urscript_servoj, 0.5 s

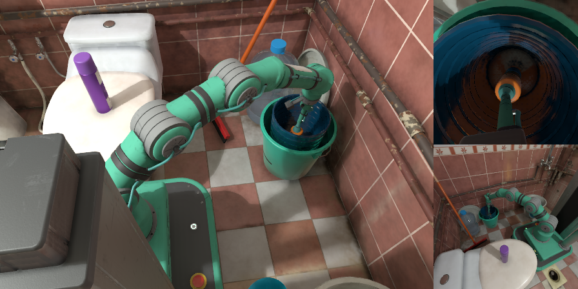R joints 60 57 17 48 -10 62 -23, 451 -624 225, 13 -2 -99, -84 -53 -10, 0. Torso joints 24. Camera -298 -218 1220, 58 -6 -81, -12 -99 -1
servoj([1.0527, 0.9975, 0.2954, 0.8435, -0.1689, 1.0879, -0.4095])
rq_move(255)
set_torso([0.024])

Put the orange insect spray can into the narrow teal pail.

servoj([1.0529, 0.9971, 0.3007, 0.8468, -0.1643, 1.0774, -0.4081])
rq_move(0)
